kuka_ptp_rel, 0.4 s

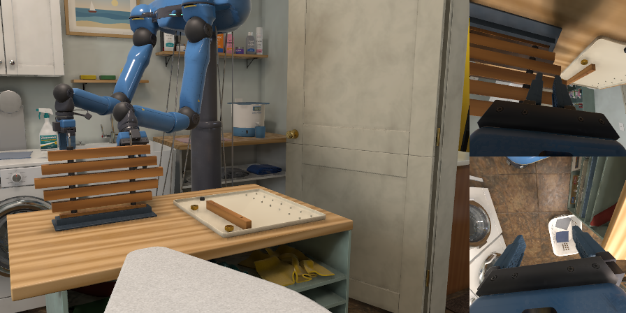R joints -22 28 77 0 -106 26, 562 -19 1002, 0 0 -100, 7 100 0, 94. L joints 9 5 98 -39 -88 67, 491 421 993, 12 66 -74, -98 18 0, 23. Torso joints 815. Base. Camera 1192 1666 1245, -66 -73 -16, -74 67 0

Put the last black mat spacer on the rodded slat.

R: PTP_REL {A1 -0.02, A2 0.05, A3 -0.09, A4 -0.01, A5 0.03, A6 0.02}
L: PTP_REL {A1 8.05, A2 -12.56, A3 6.09, A4 2.77, A5 11.46, A6 -4.09}
